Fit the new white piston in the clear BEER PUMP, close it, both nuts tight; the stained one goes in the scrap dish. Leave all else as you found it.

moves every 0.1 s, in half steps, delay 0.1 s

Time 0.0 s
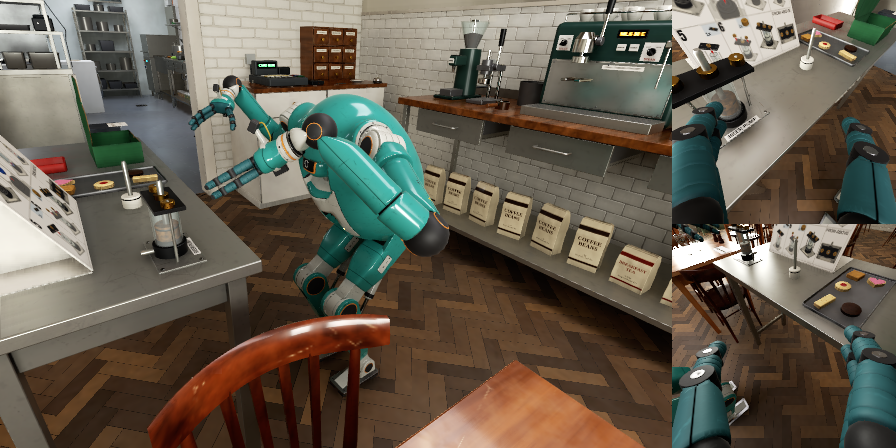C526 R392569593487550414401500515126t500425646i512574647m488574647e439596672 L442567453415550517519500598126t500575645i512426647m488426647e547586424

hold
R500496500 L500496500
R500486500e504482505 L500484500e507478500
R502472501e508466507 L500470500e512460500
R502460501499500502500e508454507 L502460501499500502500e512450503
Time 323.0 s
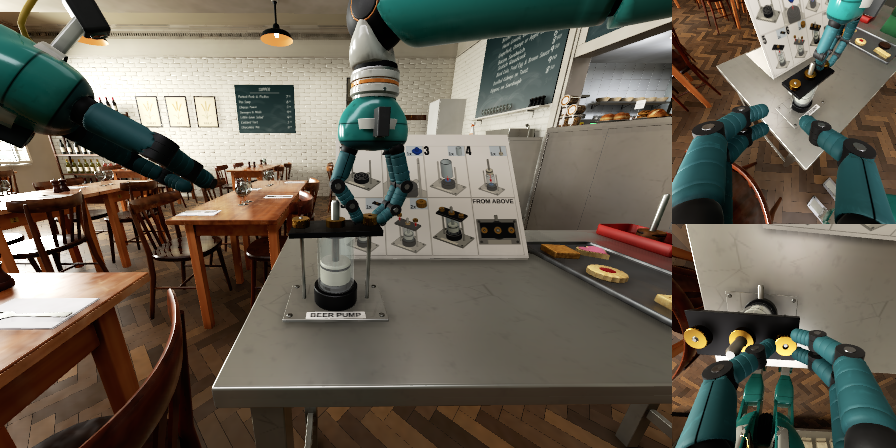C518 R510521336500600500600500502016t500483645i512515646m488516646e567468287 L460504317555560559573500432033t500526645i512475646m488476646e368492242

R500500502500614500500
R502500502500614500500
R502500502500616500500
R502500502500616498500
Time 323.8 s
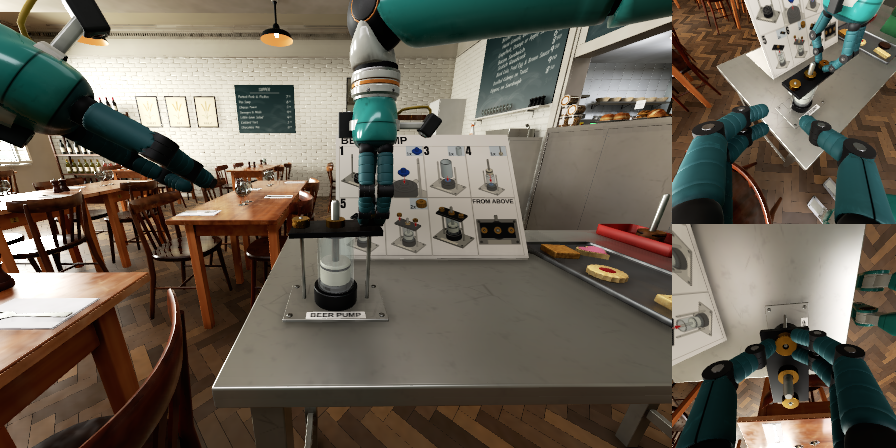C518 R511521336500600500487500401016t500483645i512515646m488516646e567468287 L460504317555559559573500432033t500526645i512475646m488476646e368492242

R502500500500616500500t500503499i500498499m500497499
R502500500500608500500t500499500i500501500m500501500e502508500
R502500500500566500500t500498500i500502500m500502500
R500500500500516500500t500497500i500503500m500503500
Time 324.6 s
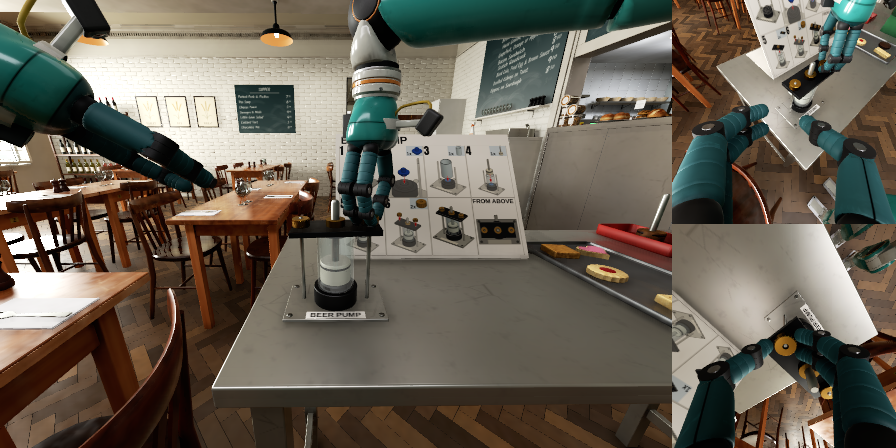C518 R511521336500600500451500413024t500479646i512520646m488520646e567468287 L460504317555560559573500432033t500526645i512475646m488476646e368492242

R498492500500382500500t500499500i500501500m500501500
R498492500500382500500i500501500
R500494500500380500500
R500496500500380500500
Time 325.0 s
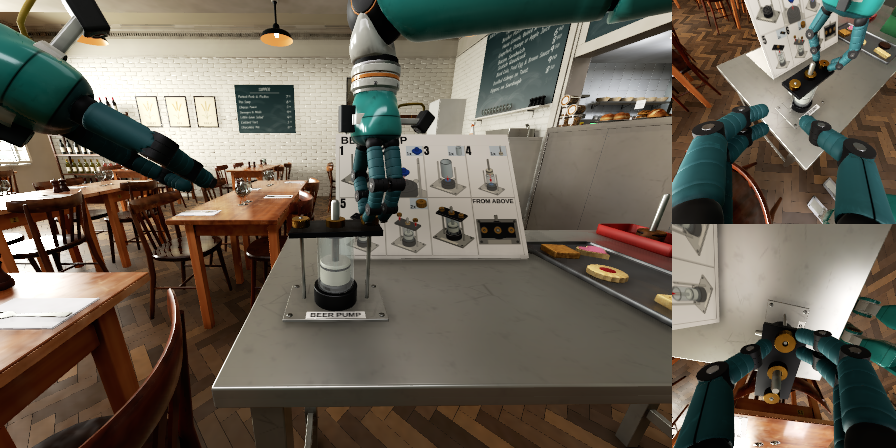C518 R511519336500600500537500407026t500478646i512521646m488521646e567467287 L460504317555560559573500432033t500526645i512475646m488476646e368492242

R500498498500382500500i500501500
R498500498500382500500
R498500500500382500500
R500500500500382500500
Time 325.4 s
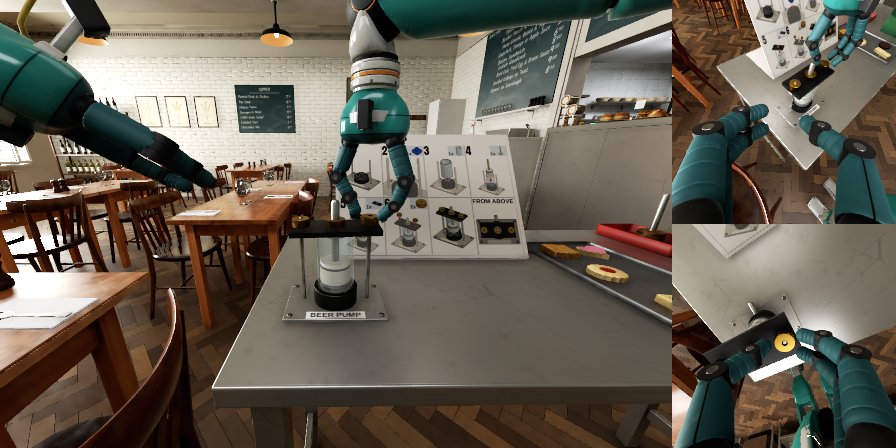C518 R510519336500600500595500470027t500478646i512521646m488521646e567467287 L460504317555560559573500432033t500526645i512475646m488476646e368492242

R500500498500382500500
R500500498500380500500
R502502498500380500500
R502502500500382500500
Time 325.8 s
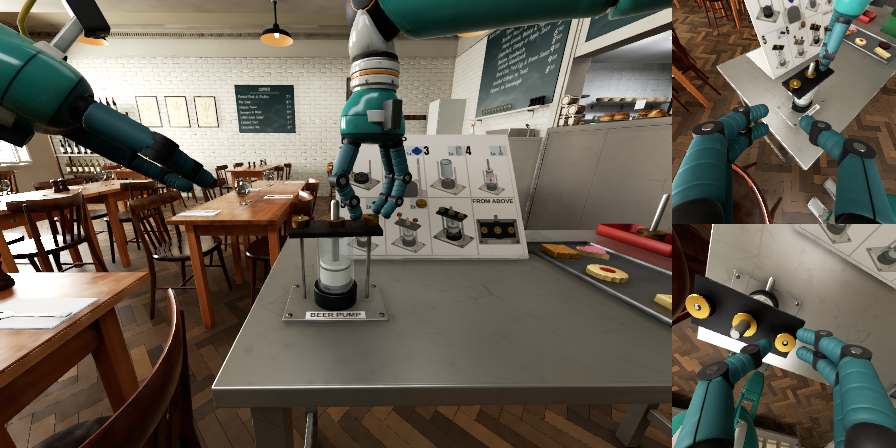C518 R510519335500600501583500556027t500478646i512522646m488521646e567467287 L460504317555560559573500432033t500526645i512475646m488476646e368492242

R502504500498382500500
R500506500498382500500
R500506500500382500500
R502506500500382500500t500505500i500496500m500496500
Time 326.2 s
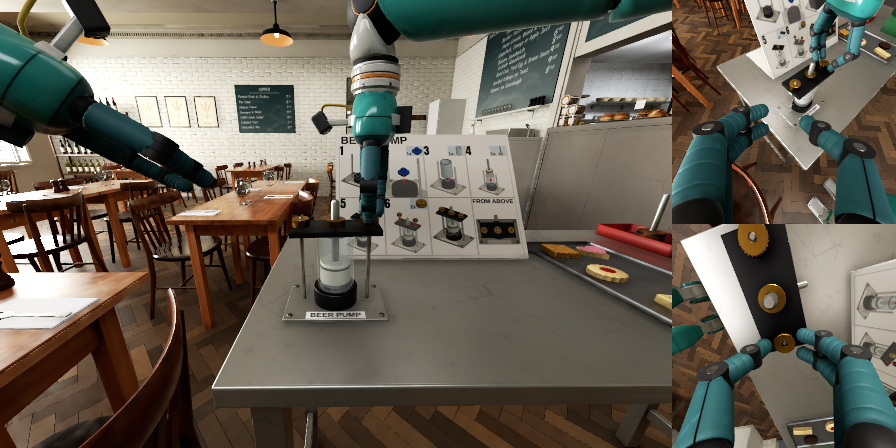C518 R511520335500600500510500600027t500478646i512522646m488521646e567467287 L460504317555560559573500432033t500526645i512475646m488476646e368492242

R502506500500382500500m500495500
R502504500500390500500t500505500i500496500
R500502500500430500500t500501500i500501500m500499500
Rt500505498i500498499m500498499
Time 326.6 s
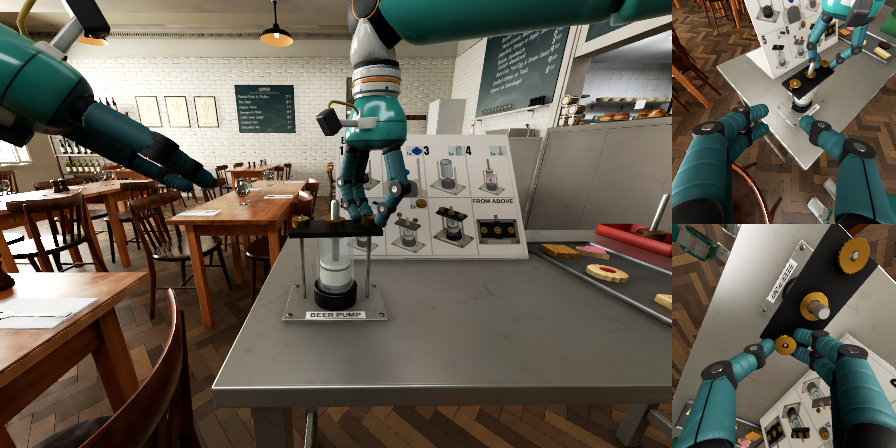C518 R511521335500600500434500575020t500481646i512518646m488517647e568467287 L460504317555560559573500432033t500526645i512475646m488476646e368492242

Rt500509496i500495498m500495498
Rt500507497i500496499m500496499
R500498500500508502500m500497499
R498498500500548500500t500507498i500496499m500496499
